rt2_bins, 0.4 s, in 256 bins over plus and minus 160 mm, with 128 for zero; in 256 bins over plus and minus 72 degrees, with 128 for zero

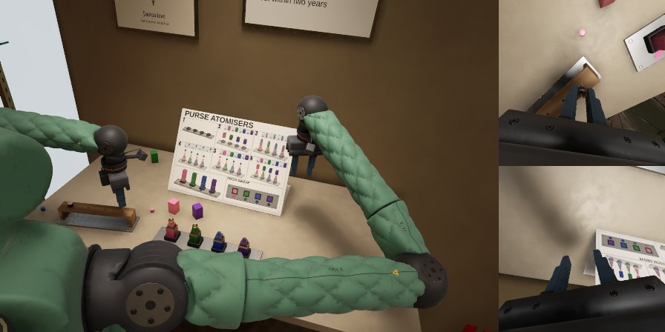R 529 -664 1032, 0 0 -100, 0 100 0, 40. L 539 -107 944, 0 0 -100, -94 -33 0, 16. Base. Camera -342 -317 1638, 82 -17 -54, -16 -99 6

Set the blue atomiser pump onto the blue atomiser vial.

0 128 128 128 128 128 128 162 114 101 180 129 128 142 237 128 128 128
